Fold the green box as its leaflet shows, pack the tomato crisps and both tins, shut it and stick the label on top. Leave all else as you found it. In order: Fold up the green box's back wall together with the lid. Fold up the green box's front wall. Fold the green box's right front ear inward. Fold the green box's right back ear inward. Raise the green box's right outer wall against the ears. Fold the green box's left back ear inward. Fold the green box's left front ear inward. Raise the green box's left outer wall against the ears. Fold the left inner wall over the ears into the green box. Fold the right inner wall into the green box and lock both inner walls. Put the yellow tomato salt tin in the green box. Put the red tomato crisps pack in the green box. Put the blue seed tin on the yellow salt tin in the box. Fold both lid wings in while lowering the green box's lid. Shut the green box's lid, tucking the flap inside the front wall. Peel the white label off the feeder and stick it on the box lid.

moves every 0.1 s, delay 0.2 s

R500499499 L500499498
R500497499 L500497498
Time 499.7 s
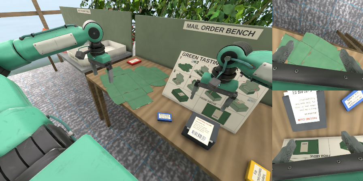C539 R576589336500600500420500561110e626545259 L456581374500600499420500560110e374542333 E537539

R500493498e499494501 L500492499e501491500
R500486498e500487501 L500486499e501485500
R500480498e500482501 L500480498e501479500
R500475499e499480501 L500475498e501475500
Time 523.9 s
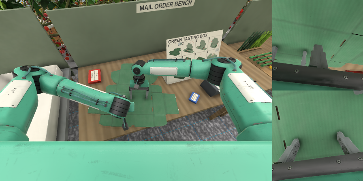C555 R503660346500595468400500500090e587583331 L482655327500590544400500500000e393588323 E500555

L498483479
L497484471498500500500
L496490467496500500500e501501500
L493500464494500500500e498505497
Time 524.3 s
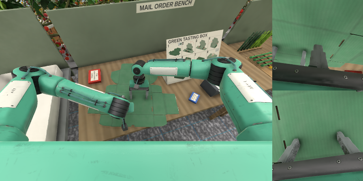C555 R503660346500595468400500500090e586583331 L481650321500590544400500500000e393588323 E500555

R502505496 L489504465492501500500e490506493
R502497496 L480490478491506498500e468488487
R502488496 L472472494491512496500e446463479
R500487497 L470466507491515496500
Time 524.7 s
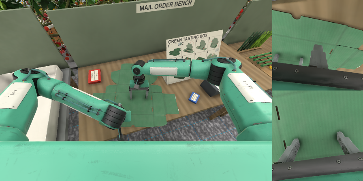C555 R503660346500595468400500500090e587583331 L477649307501594534400500502000e387587320 E500555

R500493497501500500500 L472469514491517497500
R500499492508500500500 L476478527492519500500
R501499487515500500500e509489500 L481488541494520502500
R501498485519500500500 L484496552494521504500
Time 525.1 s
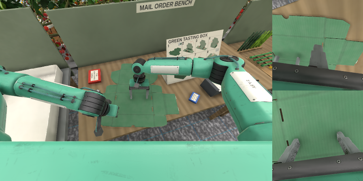C555 R503656344500596472400500499090e589580331 L463636313512598518404507528000e365568307 E500555

R500498485519500501500 L485499557494522505500
R500498484519500501500 L486500559495523506500e509487511
R500497484519500500500 L487502559496522506500e515492516
R500497483519500500500 L490505559497520505500e521497520
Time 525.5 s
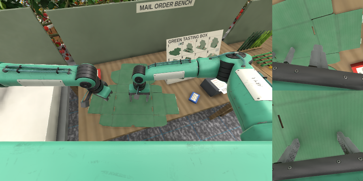C555 R503656337500600500400500499090e592576330 L456635337510599506417505556000e364561307 E500555

R500498484519500501500 L494508559498517504500e524500522
R500504486516500500500 L499512560500514503500
R500509490512500500500 L503515560501513503500
R500514494507500500500 L504516559501512502500
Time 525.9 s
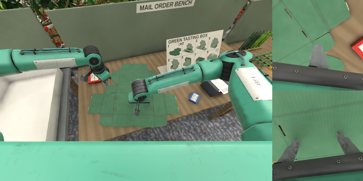C555 R503656331500597525400500499090e590576331 L453638360505600500432504574000e373561316 E500555

R501516497 L505516560501511502500e539511524
R501511499 L505517560501511502500e544512524
L505517559502511502500e548514523
L505517557502511502500e553517521
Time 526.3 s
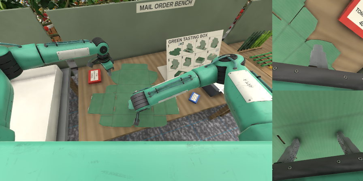C555 R503660330500594534400500499090e588580331 L455645387503600499446502584000e390566326 E500555

L504517554501510502500e559519518
L504521540501508502500e554520513
L503527524501505501500
L501526511
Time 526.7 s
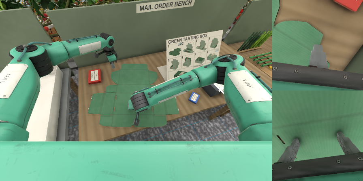C555 R502660329500594533400500499090e588580331 L456653412501600499460501592000e412573334 E500555

L500522503501501501500
L500514499
hold
hold
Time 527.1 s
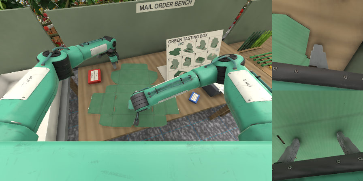C555 R502660329500594534400500499090e588580331 L456662416501600500462501593000e420579334 E500555

hold
hold
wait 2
L500499498
hold
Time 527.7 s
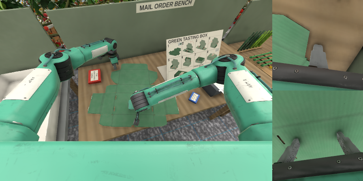C555 R502660330500594534400500499090e588580331 L457663415500600500463500593000e420579334 E500555

L500499498
hold
hold
L500502499
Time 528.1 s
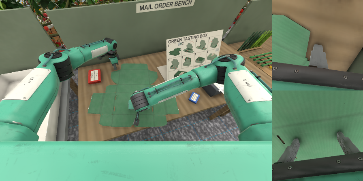C555 R502660330500594534400500499090e588580331 L457663415500600500463500593000e419579334 E500555

L500504499
hold
hold
L503503495
L506502490
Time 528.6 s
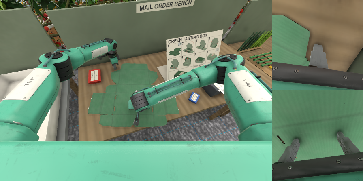C555 R502660330500594534400500499090e588580331 L457663416500600500463500593000e419579334 E500555

L509501486500501500500
L509500486
L506500491
L504499494499501499500
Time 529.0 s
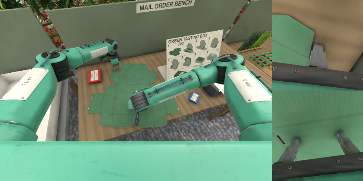C555 R502660330500594533400500499090e588580331 L459663412500600501463499593000e415578333 E500555

L504492494
L504483493e496490501
L504472490e491483501
L504464487e486480500
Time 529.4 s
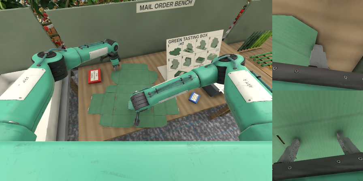C555 R503660329500594533400500499089e589580331 L459661411500600501464499593000e413576333 E500555

L503461482
L503464477
L503467472
L503472473498501499500
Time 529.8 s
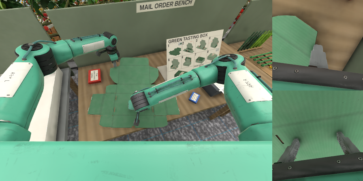C555 R502659329500595533400500499090e589580331 L459645407500600502464498593000e404566332 E500555

L501482493498508498500
L500490514498514496500e511498504
L500496516499511497500e513499505
Le506500502
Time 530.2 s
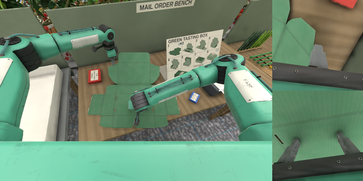C555 R503659329500594533400500499090e589580331 L459635402502600501471500596000e400562332 E500555

hold
hold
hold
hold
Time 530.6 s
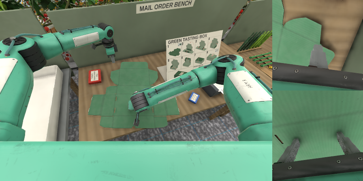C555 R502661329500595533400500499090e588581331 L459636405504600500477501597000e401563332 E500555

L500499501
hold
L501500501
L501500500
hold
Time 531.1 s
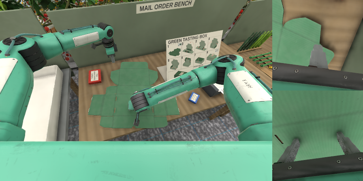C555 R502661329500595533400500499090e588581331 L459636405504600500477501597000e401563332 E500555

hold
L498516499493508497540
L496533497487515495540
L496541495487516495540
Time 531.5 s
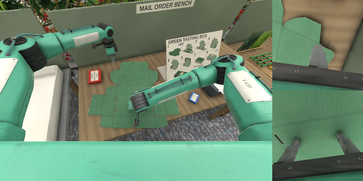C555 R502661329500594533400500499090e588581331 L458640405506600493485508599023e403565333 E500555

L498538493490512496538
L500536491495507498500
L502533489
L501520488
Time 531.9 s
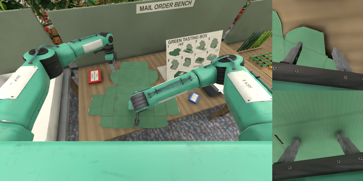C555 R502661329500595533400500499090e588580331 L458655402509597479500521598072e411577333 E500555

L500505488500500500500e491501498
L500488489498500499500e490492500
L501476490496499497500e491488501
L501472488495499496500e490489500
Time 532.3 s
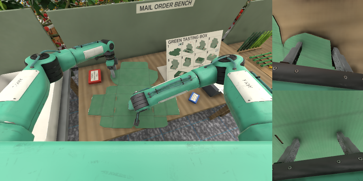C555 R502660329500595533400500499090e588580331 L458656397510597478501522598073e407577332 E500555

L502471486494499496487e491491499
L503470481490498494500
L505469475487498491473
L508475472491497489500
